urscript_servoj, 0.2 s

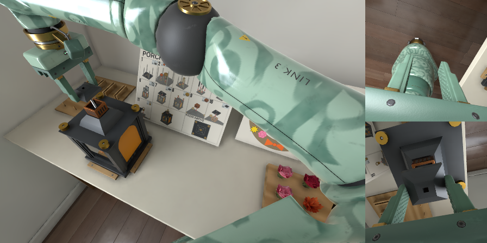R joints 108 -19 -89 35 137 -119 49, 544 101 312, 1 0 -100, -72 69 -1, 55. L joints 74 95 -73 140 118 -101 -52, 299 370 198, 0 -1 -100, 77 -63 0, 40. Torso joints 312. Base. Head -20 51. Camera 148 -26 582, 59 -22 -78, -35 -94 0
servoj([1.8926, -0.3270, -1.5460, 0.6115, 2.3960, -2.0812, 0.8477]) # right
rq_move(128) # right
servoj([1.2913, 1.6494, -1.2679, 2.4356, 2.0541, -1.7654, -0.9156]) # left
rq_move(162) # left
set_torso([0.312])
set_base([0.000, 0.000, 0.0000])
set_head([-0.3575, 0.8897])

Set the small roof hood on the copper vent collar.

servoj([1.8861, -0.3218, -1.5494, 0.6210, 2.3896, -2.0728, 0.8552]) # right
rq_move(156) # right
set_base([0.000, 0.000, -0.0001])
set_head([-0.3557, 0.8900])
